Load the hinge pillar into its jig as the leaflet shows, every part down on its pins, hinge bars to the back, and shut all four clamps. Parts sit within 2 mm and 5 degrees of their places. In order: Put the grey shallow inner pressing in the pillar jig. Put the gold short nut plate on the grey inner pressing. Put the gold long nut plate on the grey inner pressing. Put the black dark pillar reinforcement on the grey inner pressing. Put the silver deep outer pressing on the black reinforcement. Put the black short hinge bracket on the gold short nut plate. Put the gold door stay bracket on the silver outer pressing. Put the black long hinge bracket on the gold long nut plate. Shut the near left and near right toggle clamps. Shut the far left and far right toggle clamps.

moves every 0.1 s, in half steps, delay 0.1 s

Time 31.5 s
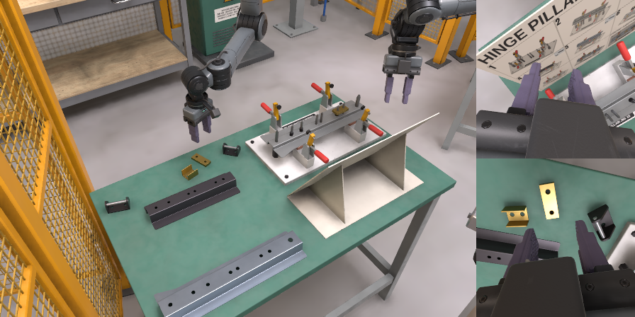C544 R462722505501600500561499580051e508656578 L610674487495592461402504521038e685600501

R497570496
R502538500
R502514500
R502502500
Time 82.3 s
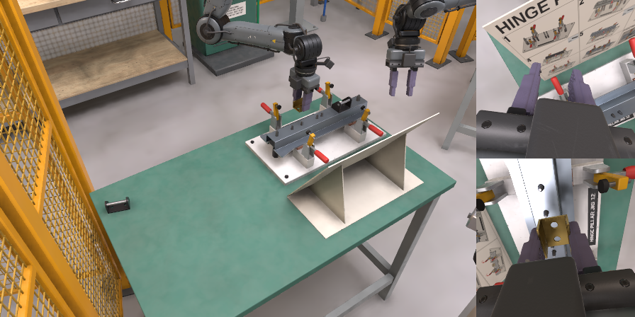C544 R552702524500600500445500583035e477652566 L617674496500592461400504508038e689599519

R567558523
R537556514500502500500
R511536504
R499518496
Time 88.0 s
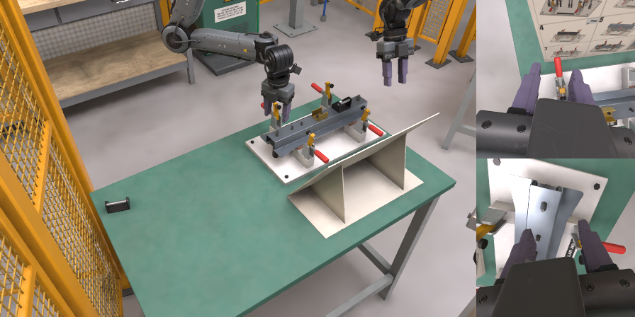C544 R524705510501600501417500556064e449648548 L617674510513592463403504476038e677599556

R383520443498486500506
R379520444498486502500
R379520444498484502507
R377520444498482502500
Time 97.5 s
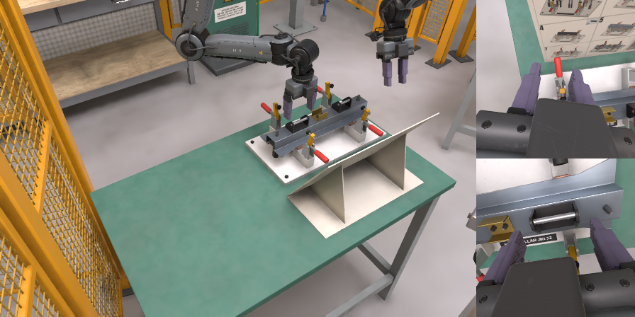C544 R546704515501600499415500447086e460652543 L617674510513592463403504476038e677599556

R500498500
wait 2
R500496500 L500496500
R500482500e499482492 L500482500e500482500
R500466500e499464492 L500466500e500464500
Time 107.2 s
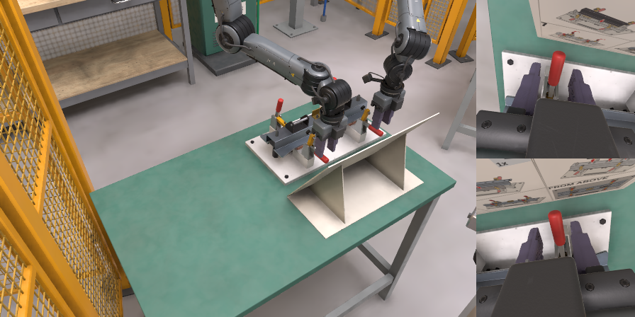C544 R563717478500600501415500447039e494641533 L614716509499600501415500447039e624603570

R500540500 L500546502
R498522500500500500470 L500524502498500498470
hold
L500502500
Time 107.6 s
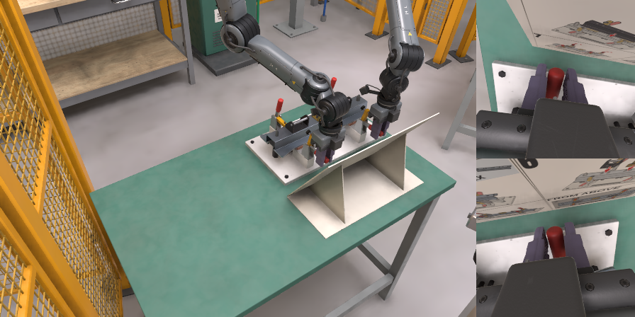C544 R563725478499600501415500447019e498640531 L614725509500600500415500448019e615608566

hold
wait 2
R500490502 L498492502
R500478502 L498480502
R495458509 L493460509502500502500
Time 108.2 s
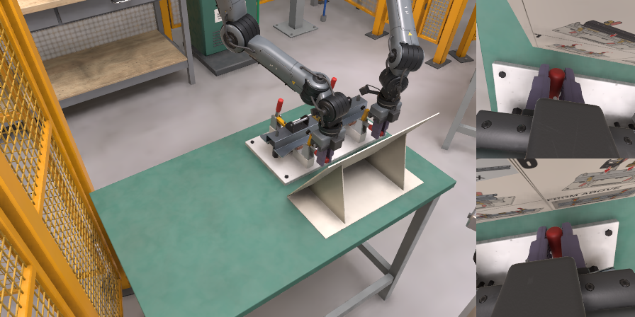C544 R563725478500600500415500447018e498640532 L614725509500600499415500448018e616608567

R491444518502500502500 L489442518
R484444527 L481442530
R478446538 L476448537
R472454547 L471456545
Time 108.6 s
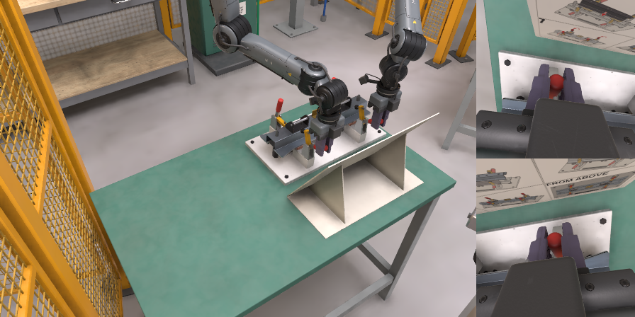C544 R561715480501600498415500448019e491641535 L612715512501600498415500448019e626605574

R472466549 L470466548e532488533
R470474552 L468474550
R467480556 L467480554
R473488545 L470488548
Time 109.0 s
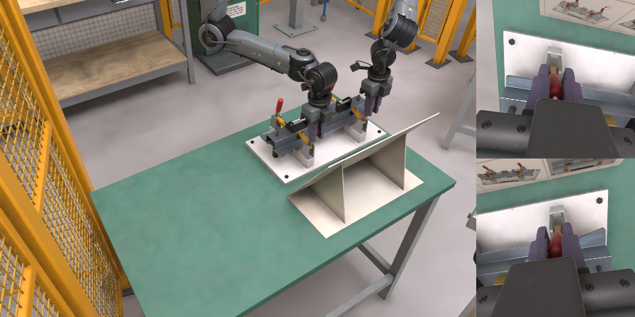C544 R555708490501600496415499448019e479642539 L607708521502600496415500447019e634603582

R478494538 L473494541
R481496534 L477498534
R483498531 L479500532
R491496518
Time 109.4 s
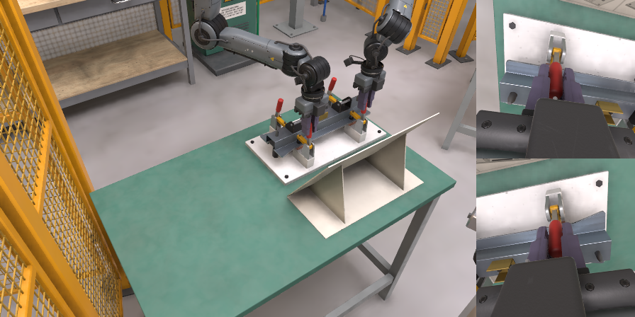C544 R551708496501600496415499448019e473642542 L603708527503600496415500447019e635604587

hold
L489498516
hold
R491496516507500503517 L489498516507502505517
R492498514 L490498514
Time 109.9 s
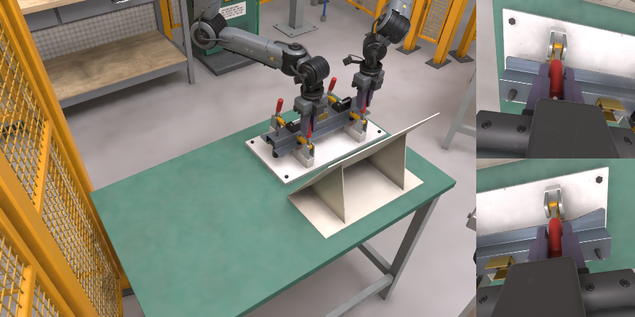C544 R551708497501600498415500448019e473642543 L602708528502600497415500447019e635604587

R494498513 L492498512
R494498511
R501500496 L504500497
R505500491 L505502491
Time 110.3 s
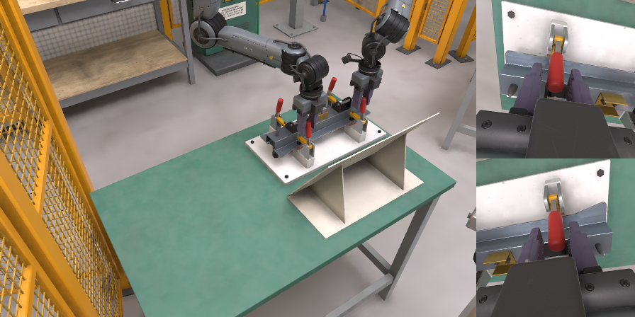C544 R550708499501600500415500447036e473642543 L601708530500600499415500448036e635604587

R501498496500500502504 L503500495502500500504
R500482498 L502482500
R500458498500500500511 L502456500500500500511
R495428495 L507428503e527464505
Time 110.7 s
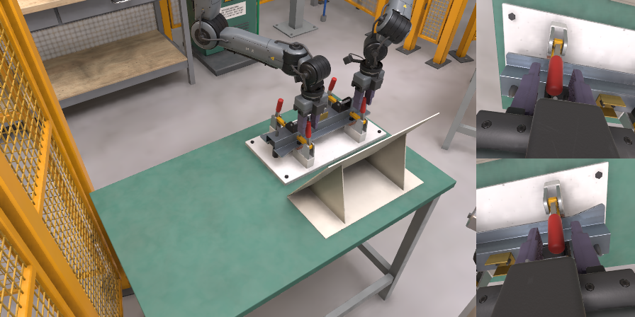C544 R551707498500600500415500448040e474642542 L602708529500600500415500448040e635603586

R486406490500500500517 L514408508500500500517e536452510
R475400482 L529400513e543438515
R466412479 L536410522e543426515
R475448486 L525446518e528446507
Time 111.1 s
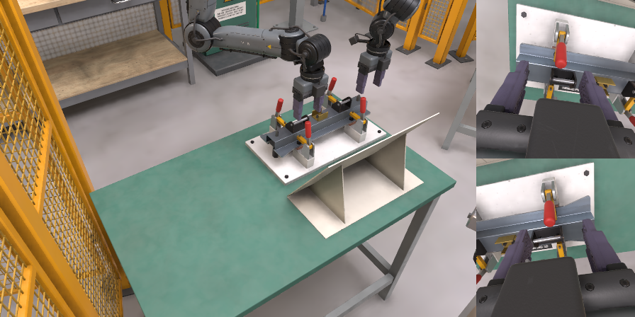C544 R548688495500600500415500447068e469642536 L605688530500600499415500448068e643593588

R491484493e502500510
R498498498500500502507e510502523 L498500502502500500507
R493486497 L507488503e506484499
R486470490 L515470508e515464506
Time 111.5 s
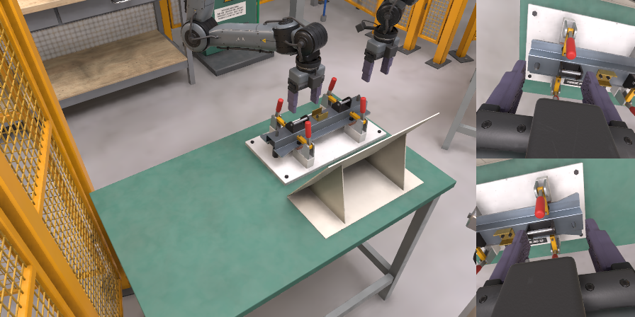C544 R545681493500600500415500447075e468642537 L608681533500600500415500448075e646586589

R486474490e499500506 L514472508e513466506
Re504500510 Le507484503
hold
hold
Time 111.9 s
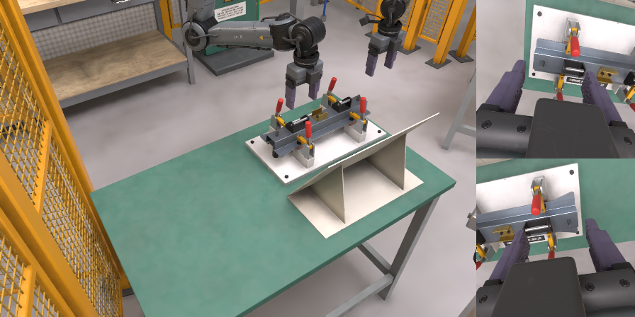C544 R542676492500600500415500447075e468642538 L611676534500600500415500448075e649581590

hold
hold
hold
hold
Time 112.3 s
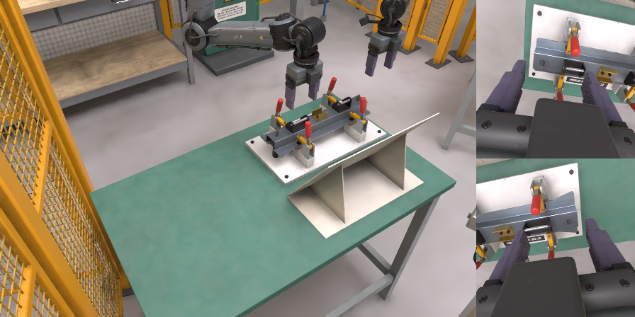C544 R542677492500600500415500447075e468641538 L610677534500600500415500448075e648581590

hold
hold
hold
hold
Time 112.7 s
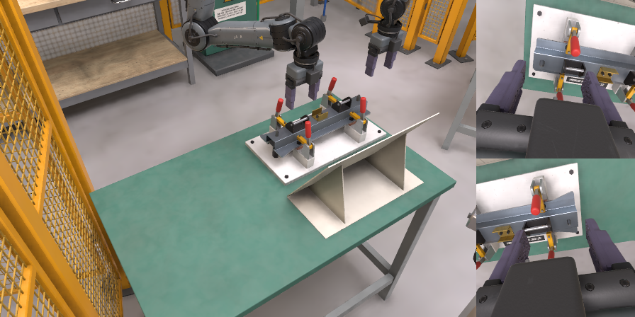C544 R542677492500600500415500447075e468641538 L610677534500600500415500448075e648581590

done
